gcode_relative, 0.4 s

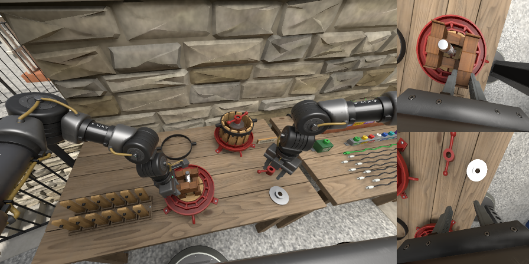R 400 -350 211, 0 1 -100, -83 -56 0, 50. L 392 48 170, 2 -25 -97, -100 -9 0, 27. Base. Camera 130 -11 776, 68 -8 -73, -12 -99 0

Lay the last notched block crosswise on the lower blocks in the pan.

T2 G91 G1 X1.6 Y-6.9 Z-1.0 A-0.4 B-0.3 C-1.0 S15.2
